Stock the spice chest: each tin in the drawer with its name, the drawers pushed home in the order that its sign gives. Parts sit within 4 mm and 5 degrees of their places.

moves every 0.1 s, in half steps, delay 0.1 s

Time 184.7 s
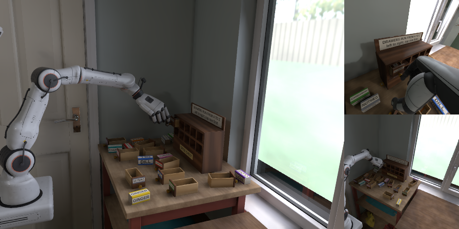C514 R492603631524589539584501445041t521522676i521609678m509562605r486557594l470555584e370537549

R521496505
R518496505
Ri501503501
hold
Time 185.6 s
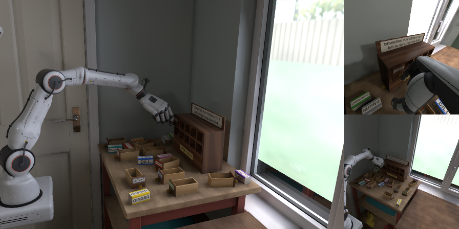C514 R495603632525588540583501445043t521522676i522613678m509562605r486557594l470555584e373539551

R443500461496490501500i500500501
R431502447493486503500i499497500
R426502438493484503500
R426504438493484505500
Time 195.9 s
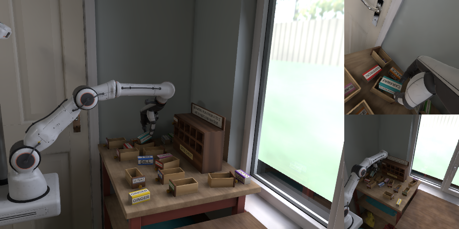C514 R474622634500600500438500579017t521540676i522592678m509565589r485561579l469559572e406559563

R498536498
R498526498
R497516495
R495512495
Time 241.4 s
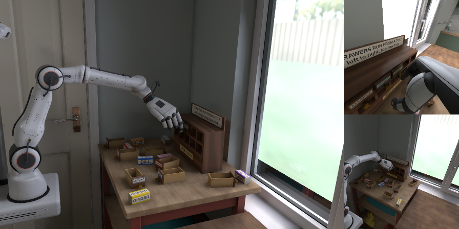C514 R510603602532589533572500430042t521522676i522610678m509562605r486557594l470555584e374535549

R453500436498488502500i500501500
R454502416495482503500i499498500
R455502406495478503500i499497500
R455502406495478503500
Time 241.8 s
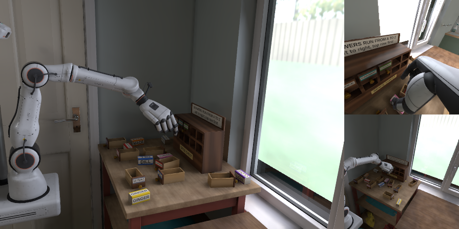C514 R500604588528590534579499438043t521522676i521612678m509562605r486557594l470555584e363531541

R458504405495478505500
R459504407495478505500
R457504407493478503500
R459502409493478503500
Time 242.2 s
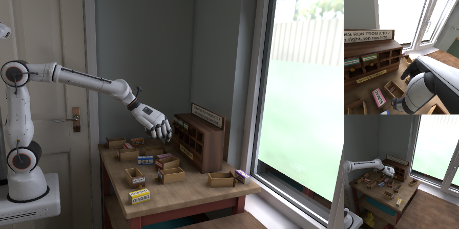C514 R490605564519592535589499455043t521522676i521611678m509562605r486557594l470555584e346530533

R460504413493480503500
R465504424493482503500
R472502441495486503500
R482500461495490503500
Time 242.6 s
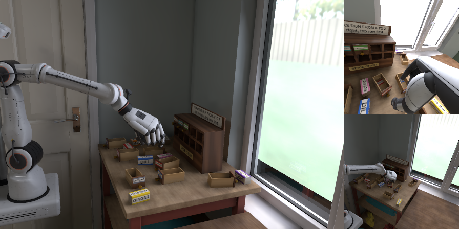C514 R483606549513593534594499466043t521522676i521611678m509562605r486557594l470555584e340530533

R491502480
hold
hold
hold
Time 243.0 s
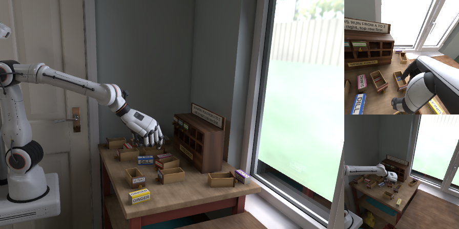C514 R481606545511594533595499469043t521522676i521611678m509562605r486557594l470555584e339530534

hold
hold
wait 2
B501496500
B505486500
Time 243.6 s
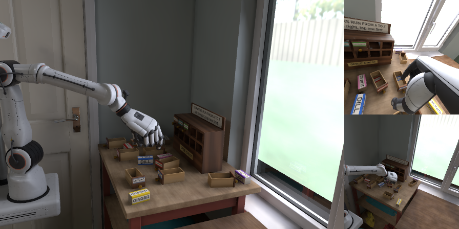C514 R481606545511594533595500469043t521522676i521611678m509562605r486557594l470555584e339530533

R500500498 B510473500
R503502496 B514460500
B517451499
B519447499
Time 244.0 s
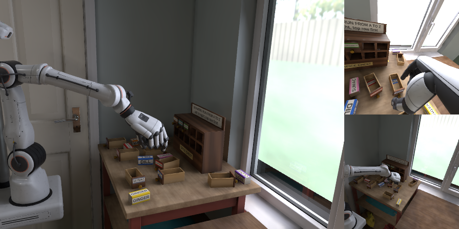C514 R490606535512594532595499468043t521522676i521611678m509562605r486557594l470555584e350530521

B519446500
B518450500
B515459500
B511470500
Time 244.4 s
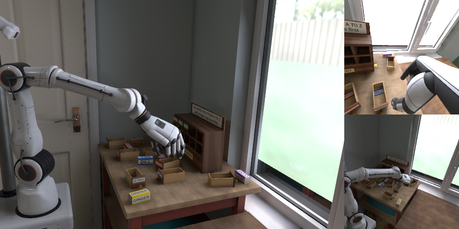C514 R505606518511594533595500468043t521522676i521611678m509562605r486557594l470555584e363530507

B506484500
hold
hold
hold
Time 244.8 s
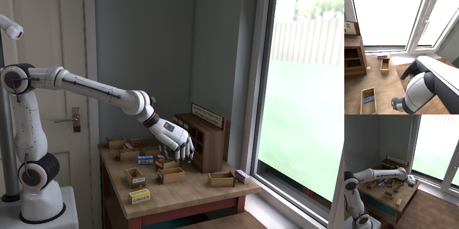C514 R512606511511594533595500469043t521522676i521611678m509562605r486557594l470555584e369530500

hold
hold
hold
hold
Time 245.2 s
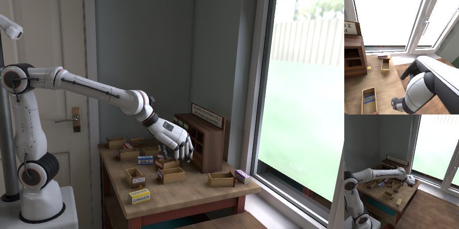C514 R511606512511594533595500468043t521522676i521611678m509562605r486557594l470555584e369530501

R500500500e502488500
Re504480501
Re506474499
R498502500e506472499
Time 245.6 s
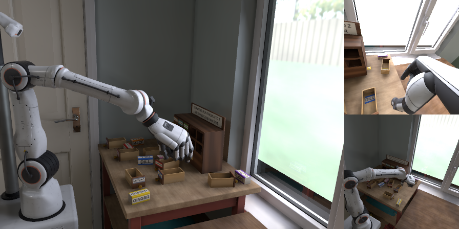C514 R511606512511594533595500468043t521522676i521611678m509562605r486557594l470555584e370528500

Re508468499
Re508464499
Re510462500
Re512460500
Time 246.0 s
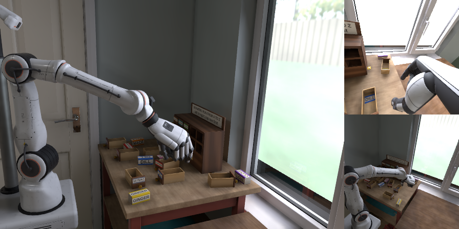C514 R511606512511594533595500469043t521522676i521611678m509562605r486557594l470555584e371521500

Re514458500
Re514458500
Re516458498
Re516458498
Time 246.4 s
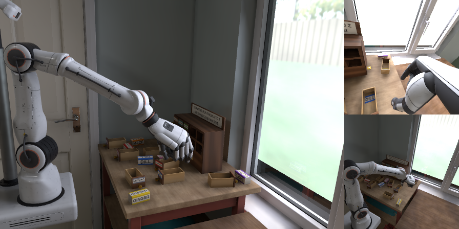C514 R511607512511594533595500469043t521522676i521611678m509562605r486557594l470555584e375510500

Re518458499
Re518458499
Re518462499
Re516466498
